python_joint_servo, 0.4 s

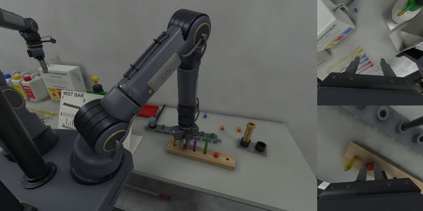R joints 26 42 -11 113 -34 17 -33, 358 -382 40, 0 0 -100, 53 -85 0, 19. L joints 21 17 -2 82 -18 74 -59, 439 442 337, 0 -1 -100, -64 -77 1, 63. Torso joints 567. Base. Camera -203 -443 613, 81 27 -52, 30 -95 -3
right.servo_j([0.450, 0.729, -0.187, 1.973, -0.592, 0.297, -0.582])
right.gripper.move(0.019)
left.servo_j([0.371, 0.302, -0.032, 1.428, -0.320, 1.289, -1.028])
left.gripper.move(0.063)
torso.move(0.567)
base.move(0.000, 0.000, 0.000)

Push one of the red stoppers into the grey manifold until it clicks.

right.servo_j([0.408, 0.545, -0.137, 1.999, -0.521, 0.475, -0.563])
right.gripper.move(0.001)
